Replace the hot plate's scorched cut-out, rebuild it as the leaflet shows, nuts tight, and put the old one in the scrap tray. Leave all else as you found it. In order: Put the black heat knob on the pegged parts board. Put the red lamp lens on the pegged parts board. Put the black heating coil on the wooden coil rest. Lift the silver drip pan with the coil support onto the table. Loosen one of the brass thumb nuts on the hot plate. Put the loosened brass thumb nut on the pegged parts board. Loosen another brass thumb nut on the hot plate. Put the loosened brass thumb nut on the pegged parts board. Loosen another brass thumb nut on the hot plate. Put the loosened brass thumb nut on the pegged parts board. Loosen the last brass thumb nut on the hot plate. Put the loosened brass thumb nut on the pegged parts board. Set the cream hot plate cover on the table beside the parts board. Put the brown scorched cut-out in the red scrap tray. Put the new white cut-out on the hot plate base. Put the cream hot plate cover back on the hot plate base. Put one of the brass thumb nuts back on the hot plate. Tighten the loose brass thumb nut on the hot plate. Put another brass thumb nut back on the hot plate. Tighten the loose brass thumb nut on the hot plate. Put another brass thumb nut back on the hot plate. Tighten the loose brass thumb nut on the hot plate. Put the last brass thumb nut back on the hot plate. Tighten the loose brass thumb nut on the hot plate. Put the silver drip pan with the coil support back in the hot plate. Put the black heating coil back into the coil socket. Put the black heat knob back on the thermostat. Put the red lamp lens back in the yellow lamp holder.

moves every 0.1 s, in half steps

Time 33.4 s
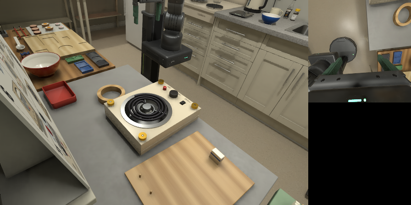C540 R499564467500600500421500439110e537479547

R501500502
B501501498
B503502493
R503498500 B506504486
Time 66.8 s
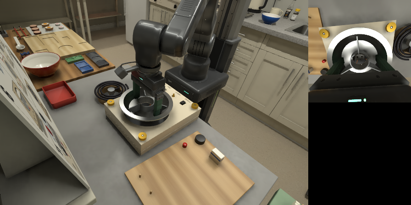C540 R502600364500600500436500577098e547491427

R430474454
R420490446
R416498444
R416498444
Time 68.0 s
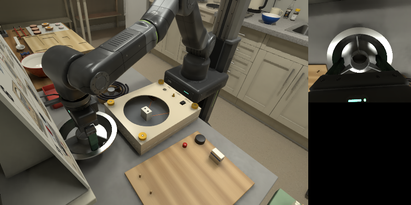C540 R460612335501600500436500577098e520523399

R501550502
R501518502
R502500503
hold
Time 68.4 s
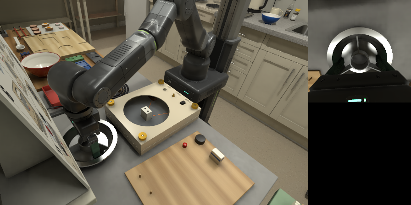C540 R460618335500600500436500577098e520526398

R501498502
R501498502500500500490
R501498502500500500490
R500498503498500501490
R500498503498500501495
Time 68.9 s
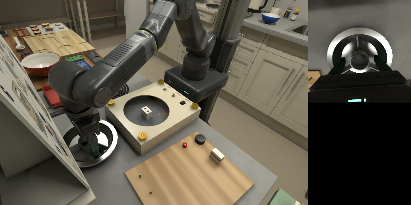C540 R460619335500600500436500577084e520525398

R501498502500500500500
R501498502
hold
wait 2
R501460502
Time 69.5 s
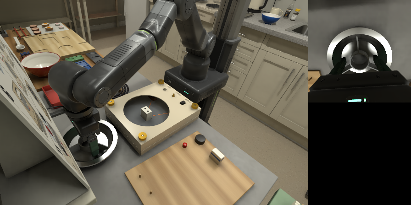C540 R460618335500600500436500577084e520525398

R502422503
R502404506500504500500
R504412512500516500460
R512432534500554500460
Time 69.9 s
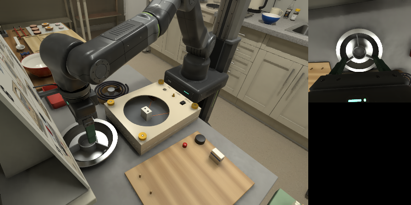C540 R460601336500600500440500580084e522519402

R521454557500590500460
R523476567500608500500
R524490569500612500500
R524498569500614500464
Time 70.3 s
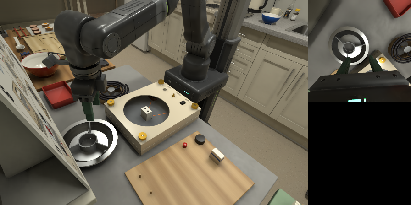C540 R465595349500600500510500599046e527507412

R525498570500614500500
R525498570499614498500
R525500566499610498500
R519518555502592499500
